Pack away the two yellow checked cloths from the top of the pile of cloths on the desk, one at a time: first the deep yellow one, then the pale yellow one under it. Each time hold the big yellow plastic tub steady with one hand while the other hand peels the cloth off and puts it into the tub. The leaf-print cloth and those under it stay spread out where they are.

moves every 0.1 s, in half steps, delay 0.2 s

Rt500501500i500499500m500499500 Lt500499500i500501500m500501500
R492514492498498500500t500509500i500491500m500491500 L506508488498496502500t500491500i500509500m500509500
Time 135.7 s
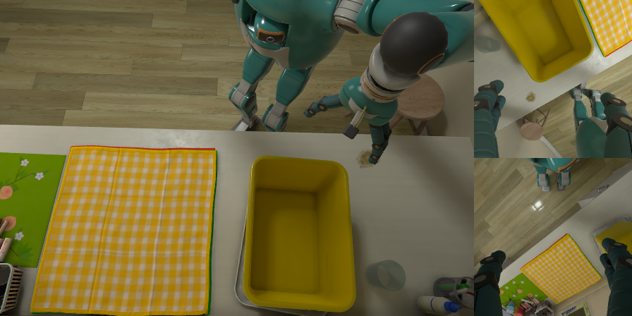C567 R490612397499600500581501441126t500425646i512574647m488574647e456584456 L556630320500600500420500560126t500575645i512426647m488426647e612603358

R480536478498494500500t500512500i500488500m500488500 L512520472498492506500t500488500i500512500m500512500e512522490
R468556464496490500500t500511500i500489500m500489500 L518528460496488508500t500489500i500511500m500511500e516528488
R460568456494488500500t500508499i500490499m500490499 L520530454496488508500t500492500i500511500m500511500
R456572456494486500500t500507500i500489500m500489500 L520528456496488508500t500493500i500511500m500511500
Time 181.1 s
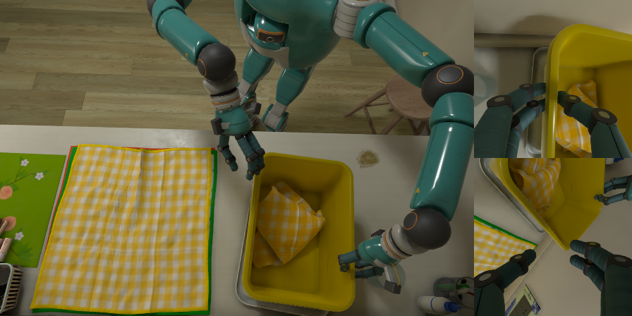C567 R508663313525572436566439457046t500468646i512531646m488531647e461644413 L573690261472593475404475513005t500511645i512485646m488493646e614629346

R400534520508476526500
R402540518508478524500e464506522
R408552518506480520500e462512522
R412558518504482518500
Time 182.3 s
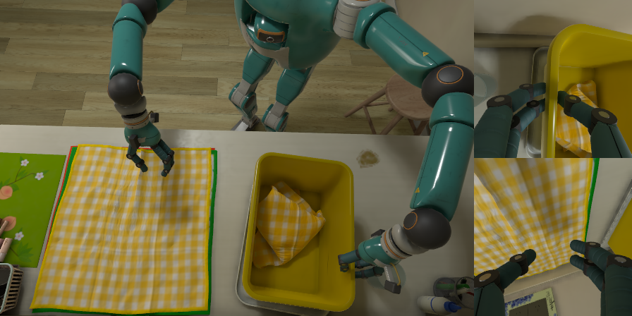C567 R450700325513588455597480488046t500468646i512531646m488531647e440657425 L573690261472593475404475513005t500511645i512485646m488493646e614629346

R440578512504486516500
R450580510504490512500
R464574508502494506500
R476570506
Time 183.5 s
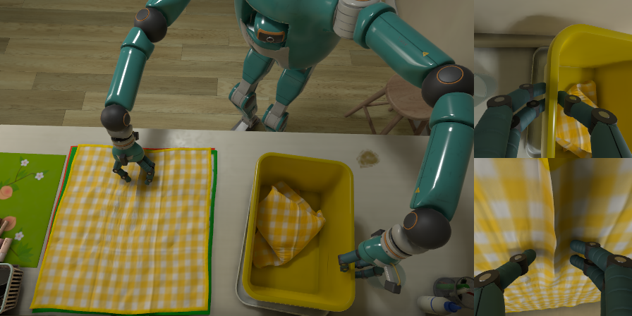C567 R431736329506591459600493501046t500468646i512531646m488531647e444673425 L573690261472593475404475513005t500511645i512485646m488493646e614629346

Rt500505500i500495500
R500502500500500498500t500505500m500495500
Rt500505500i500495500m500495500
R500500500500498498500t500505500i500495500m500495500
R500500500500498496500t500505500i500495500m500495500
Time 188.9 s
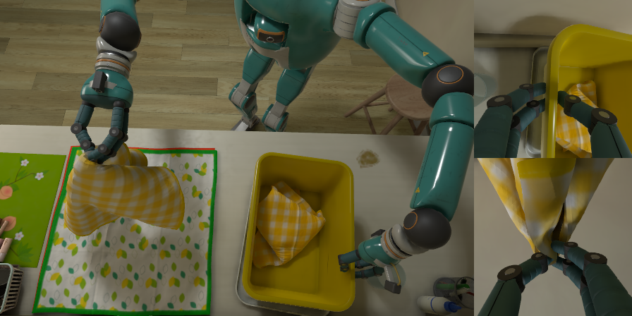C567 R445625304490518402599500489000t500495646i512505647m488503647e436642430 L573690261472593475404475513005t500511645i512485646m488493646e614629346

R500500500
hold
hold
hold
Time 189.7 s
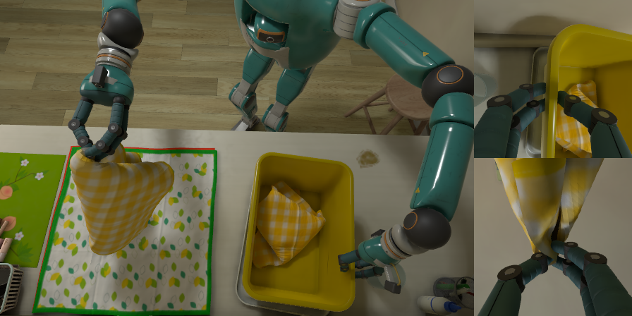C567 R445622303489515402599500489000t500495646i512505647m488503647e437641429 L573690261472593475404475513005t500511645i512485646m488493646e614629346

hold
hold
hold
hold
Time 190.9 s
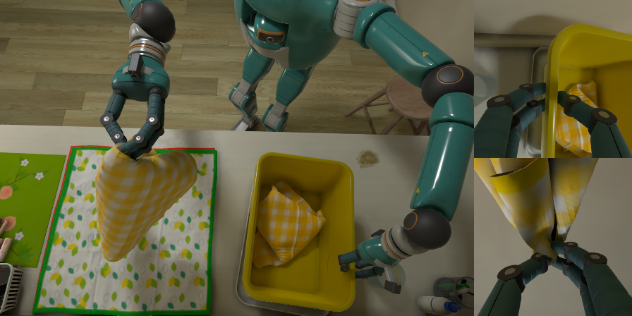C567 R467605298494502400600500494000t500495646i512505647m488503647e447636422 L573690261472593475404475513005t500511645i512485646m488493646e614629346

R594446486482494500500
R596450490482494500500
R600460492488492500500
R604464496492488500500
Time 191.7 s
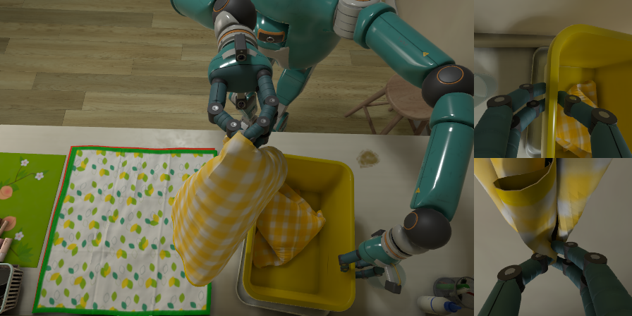C567 R511585294509484402600500509000t500495646i512505647m488503647e474628412 L573690261472593475404475513005t500511645i512485646m488493646e614629346

R608494507496482500500
R608502509496484500500
R596530510502486500500
R576558506510488502500
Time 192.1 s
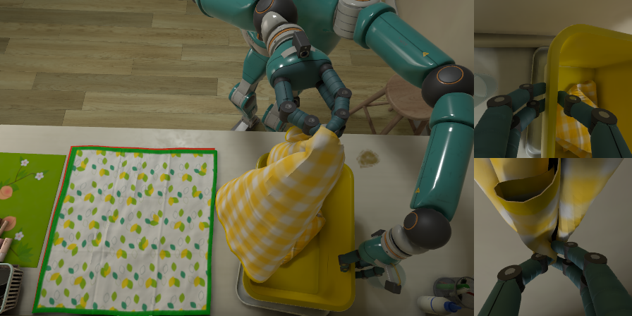C567 R534584296521481404598500521000t500495646i512505647m488503647e487626411 L573690261472593475404475513005t500511645i512485646m488493646e614629346

R544584502518492506500
R520602500524496508500
R502608500524500508500e470528494
R500608500524500506500e476532494
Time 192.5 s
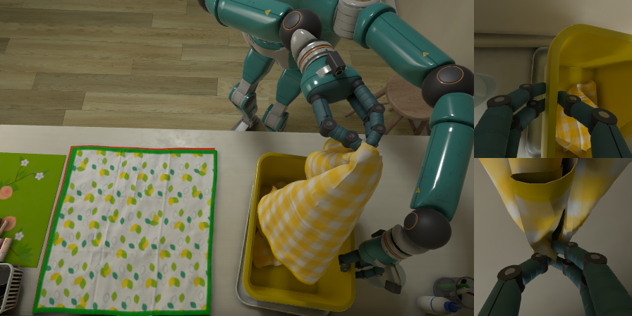C567 R549598297528491404596500528000t500495646i512505647m488503647e492630409 L573690261472593475404475513005t500511645i512485646m488493646e614629346

R498602498524500502500e484534494
R498592498522502494500
R496574498520506482500
R500554498520508472500
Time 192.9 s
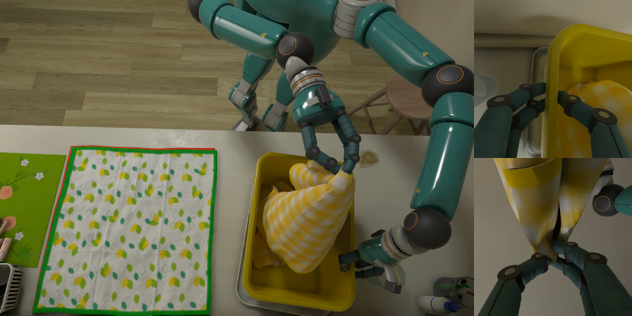C567 R549621297528508404596497528000t500495646i512505647m488503647e487638408 L573690261472593475404475513005t500511645i512485646m488493646e614629346

R500550498520510468500
R500550498520510468500
R498550498518510468500
R496550498518510468500
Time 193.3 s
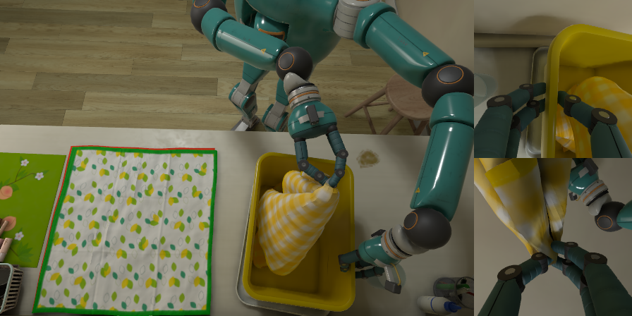C567 R548634296524517404595474519000t500496646i512505647m488503647e488645407 L573690261472593475404475513005t500511645i512485646m488493646e614629346

R498550498518510466500
R498550498518510466500
R498548498518510468500
R498548498518510468500
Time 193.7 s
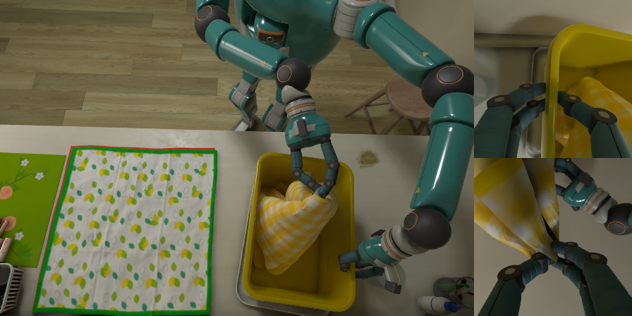C567 R548645296522524406586449508000t500496646i512505647m488502647e490653407 L573690261472593475404475513005t500511645i512485646m488493646e614629346

R498546498518510468500
R498544498520510468500
R496542498520510466500
R496542498518510468500
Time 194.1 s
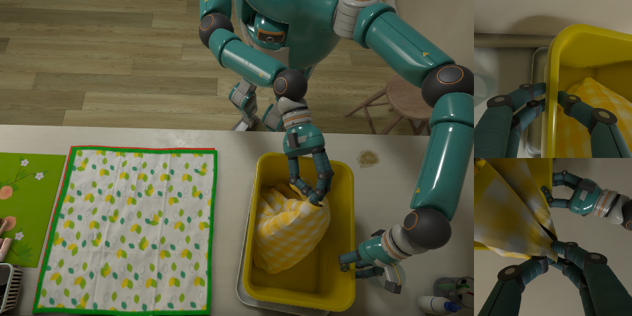C567 R547656295522532408571430493000t500496645i512505647m488502647e492659407 L573690261472593475404475513005t500511645i512485646m488493646e614629346

R496556498518512470500
R494568496520514470500
R492576496522516472500
R494574498522516474500
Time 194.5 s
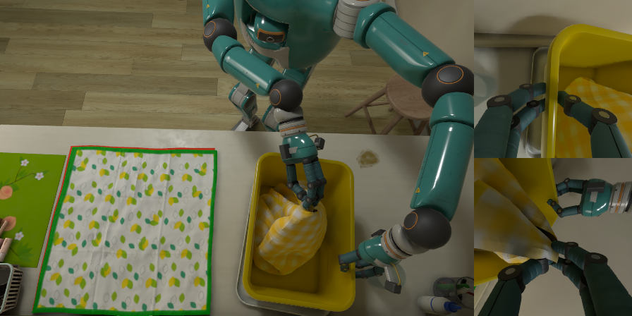C567 R546667295523539411551417477000t500497645i512505647m488502647e495664408 L573690261472593475404475513005t500511645i512485646m488493646e614629346

R494572498522516474500
R494566498522516474500
R496556498518514478500
R496544500514512482500t500528481
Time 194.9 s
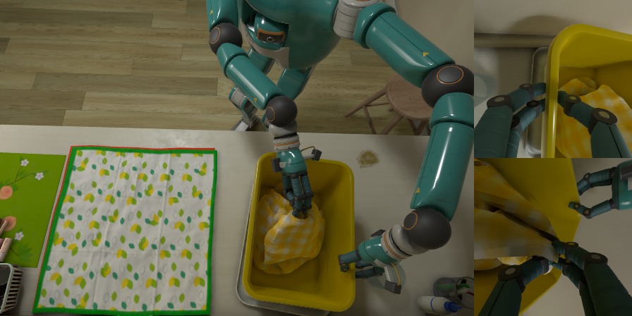C567 R545683294522549416530414458000t500497645i512506647m488503647e499669409 L573690261472593475404475513005t500511645i512485646m488493646e614629346

R498526500510506490500
hold
hold
hold
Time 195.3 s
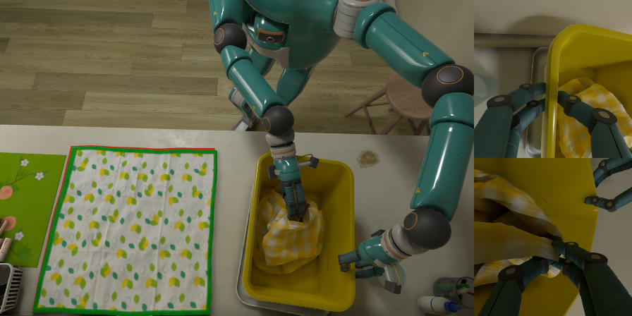C567 R544691294522555419518416448000t500497645i512505647m488503648e502669409 L573690261472593475404475513005t500511645i512485646m488493646e614629346

hold
hold
hold
hold
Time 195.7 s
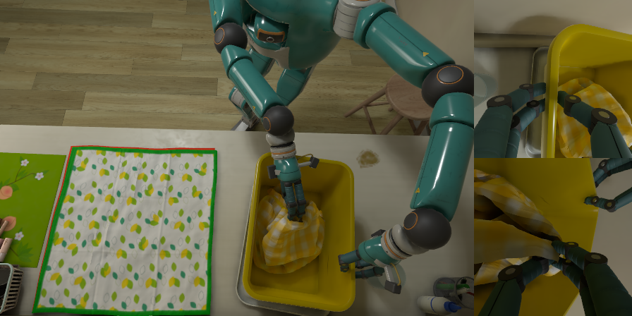C567 R544691294522555419518416448000t500497645i512505647m488503648e502669409 L573690261472593475404475513005t500511645i512485646m488493646e614629346

hold
hold
hold
hold
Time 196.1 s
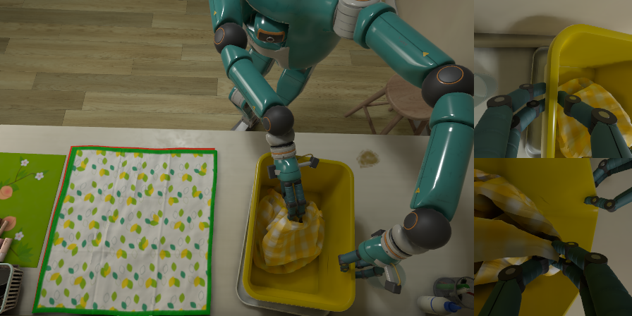C567 R544691294522555419518416448000t500497645i512506647m488503648e502669409 L573690261472593475404475513005t500511645i512485646m488493646e614629346

hold
hold
hold
hold
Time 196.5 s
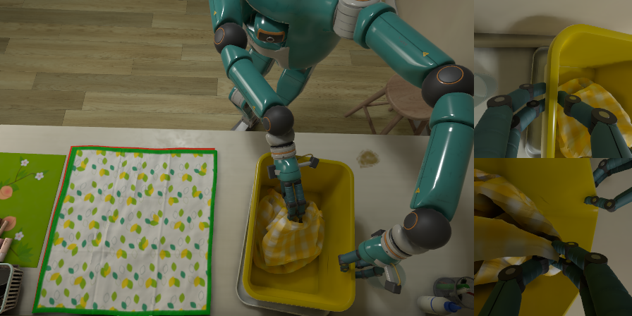C567 R544691294522555419518416448000t500497645i512506647m488503648e502669409 L573690261472593475404475513005t500511645i512485646m488493646e614629346

Rt500527482i500477487m500475485 Lt500494498i500507498m500504499
Rt500514490i500487492m500487491 Lt500493497i500508497
Rt500494498i500504498m500506497 Lm500505498
Rt500482501i500514500m500516499 Li500509497
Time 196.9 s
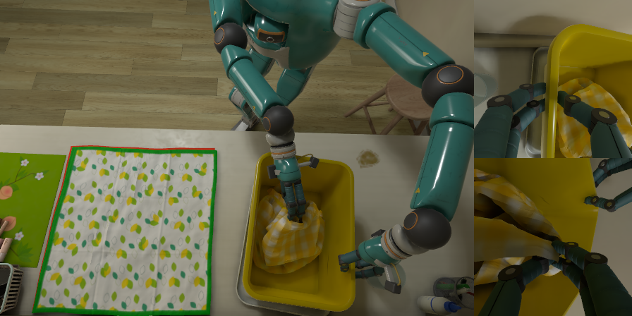C567 R544691294522555419518416448000t500497645i512506647m488503648e502669409 L573690261472593475404475513005t500511645i512485646m488493646e614629346

Rt500480502i500515501m500518500
Rt500484502i500513501m500515501
Rt500494500i500505500m500506500
Rt500499500m500501500
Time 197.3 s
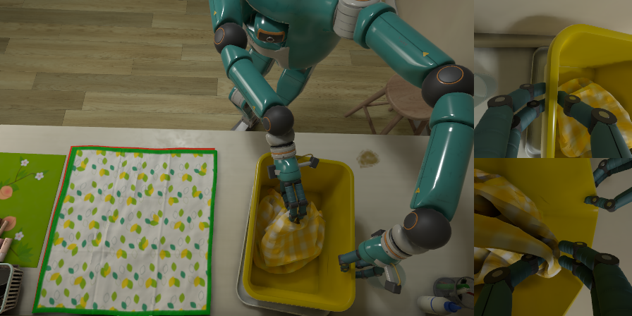C567 R544691294522555419518416448019t500481645i512517647m488517646e502669409 L573690261472593475404475513004t500511645i512486646m488493646e614629346

R500494504t500495500i500506500m500505500
R498478510t500490500i500511500m500510500
R494460516t500491500i500510500
R494444522e468498496
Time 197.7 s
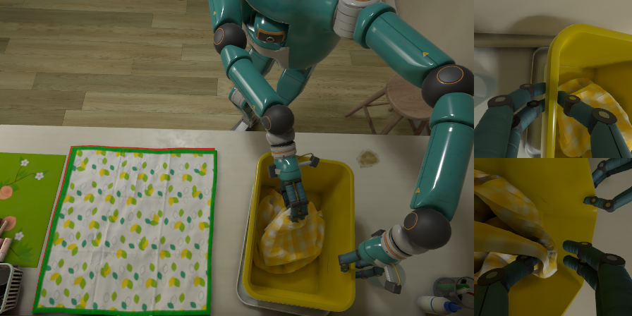C567 R544690295522555419518416448030t500475645i512523647m488523646e502669409 L573690261472593475404475513004t500511645i512486646m488493646e614629346

R492434526 Lt500496498i500505498m500503499
R488428530 Lt500499500i500501500m500501500
R484426534 Lt500501500i500499500m500499500
R476430538 Lt500502500i500498500m500497500
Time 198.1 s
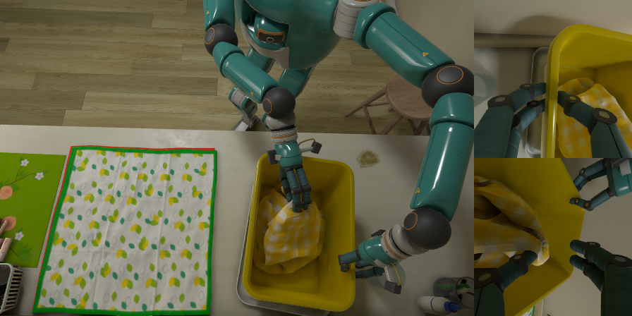C567 R542678299522555419518416448046t500468645i512531647m488531646e495669409 L573690261472593475404475513005t500511645i512486646m488493646e614629346

R468436540 Lt500503500i500497500m500496500
R460442542 Lt500506500i500495500m500493500
R452450544 Lt500514500i500486499m500481499
R446460546500500500500 Lt500517500i500483499m500479499
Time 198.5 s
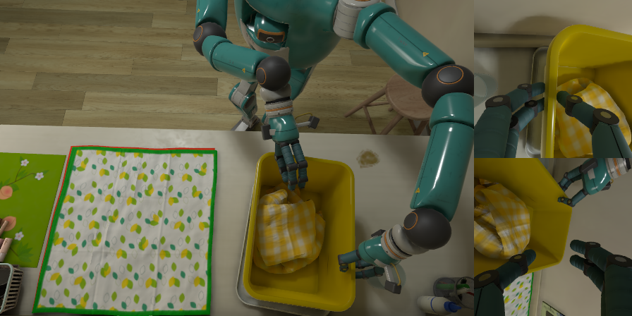C567 R536663308522555419518416448046t500468645i512531647m488531646e488668408 L573690261472593475404475513011t500514645i512482647m488489647e614629346

R440466544 Li500489500m500484500
R440472542 Li500496500m500493500
R446478540 L500496502
R456482534 L502482502i500501500
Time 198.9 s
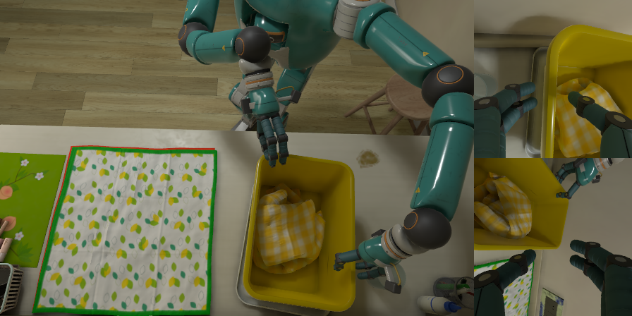C567 R524654318522554419517416449046t500468645i512531647m488531646e477670410 L573690261472593475404475513044t500530645i512468646m488470646e614629346

R466486524 L504466502
R482492510 L504452504
L504442510
L504430522
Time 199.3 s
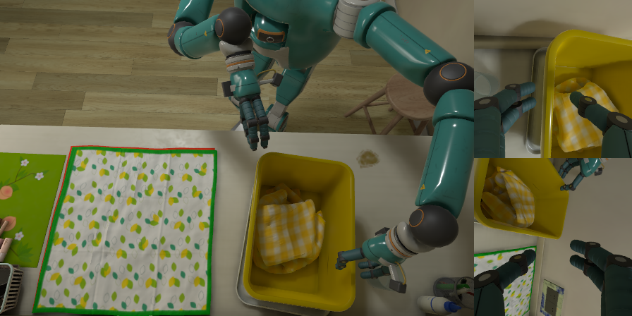C567 R516650325522554419517416448046t500468645i512531647m488531646e469672412 L574685261472593475404475513046t500532645i512468646m488469646e614628347

R502500500 L504428536
L502438552
L500452560
L498462556
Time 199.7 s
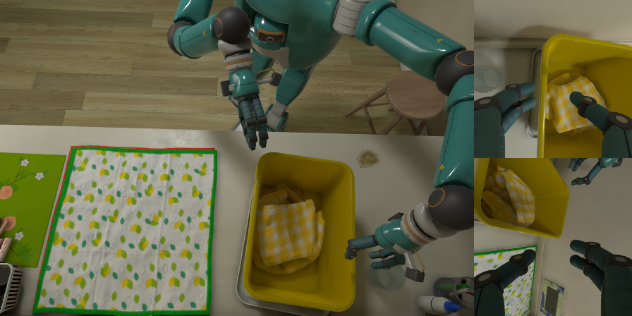C567 R515650324522555419517416448046t500468645i512531647m488531646e469671412 L574670267472593475404475513046t500532645i512469646m488469646e619624350

R500500500 L498472544
L500486524
hold
hold
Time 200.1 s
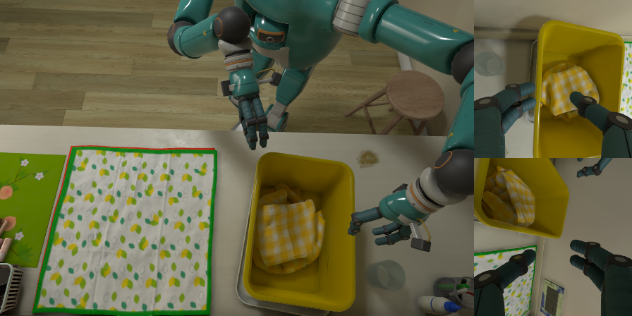C567 R516650325522555419517416448046t500468645i512531647m488531646e469672412 L575663278472593475404475514046t500532645i512469646m488469646e629623356

hold
hold
hold
hold
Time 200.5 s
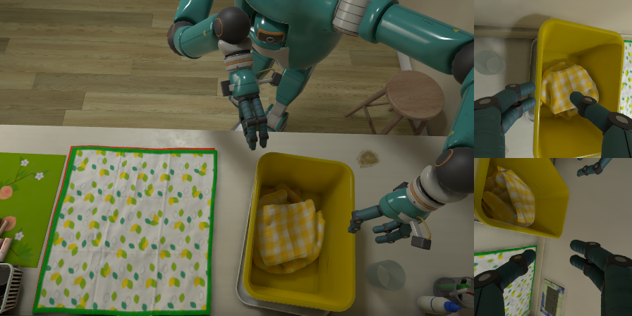C567 R516651324521555419517416448046t500468645i512531647m488531646e469672412 L575663278472593475404475514046t500532645i512469646m488469646e629623356

hold
hold
hold
hold
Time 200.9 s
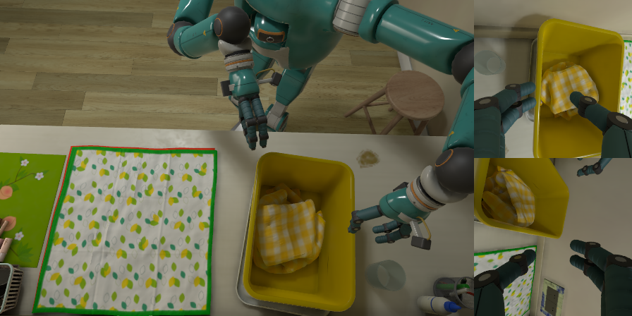C567 R516650324521555419517416448046t500468645i512531647m488531646e469672412 L575663278472593475404475514046t500532645i512469646m488469646e629623356

hold
hold
hold
hold
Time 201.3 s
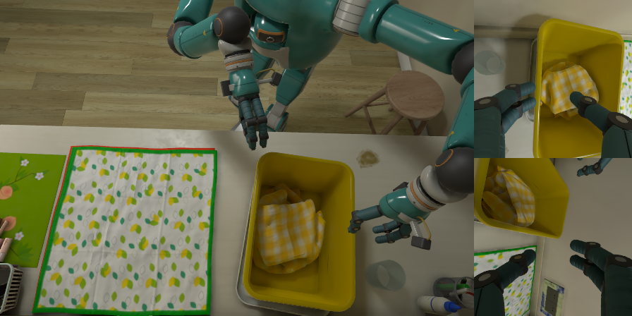C567 R516650325521555419517416448046t500468645i512531647m488531646e469672412 L575663278472593475404475514046t500532645i512469646m488469646e629623356

done
